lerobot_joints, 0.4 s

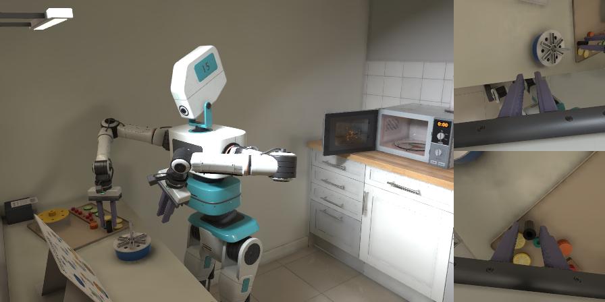R joints 110 54 -124 116 -87 69 13, 403 -253 43, 0 0 -100, 71 -71 0, 40. L joints 123 67 -111 116 -54 71 45, 390 182 223, 1 -50 -86, 1 -86 50, 22. Torso joints 388. Base. Camera 1006 1203 778, -64 -72 -27, -74 67 -3
{"right_j1.pos": 109.7, "right_j2.pos": 53.7, "right_j3.pos": -124.1, "right_j4.pos": 116.2, "right_j5.pos": -87.3, "right_j6.pos": 68.9, "right_j7.pos": 13.5, "right_grip.pos": 31, "left_j1.pos": 123.0, "left_j2.pos": 66.8, "left_j3.pos": -110.6, "left_j4.pos": 116.0, "left_j5.pos": -53.8, "left_j6.pos": 71.2, "left_j7.pos": 45.2, "left_grip.pos": 17, "t1.pos": 388.1, "forward.pos": 0.0, "left.pos": 0.0, "turn_left.pos": 0.0}

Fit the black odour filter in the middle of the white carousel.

{"right_j1.pos": 108.3, "right_j2.pos": 54.0, "right_j3.pos": -123.0, "right_j4.pos": 116.1, "right_j5.pos": -88.3, "right_j6.pos": 69.0, "right_j7.pos": 13.7, "right_grip.pos": 31, "left_j1.pos": 123.0, "left_j2.pos": 66.7, "left_j3.pos": -110.5, "left_j4.pos": 115.9, "left_j5.pos": -53.7, "left_j6.pos": 71.2, "left_j7.pos": 45.2, "left_grip.pos": 17, "t1.pos": 387.6, "forward.pos": -0.2, "left.pos": 0.0, "turn_left.pos": 0.0}
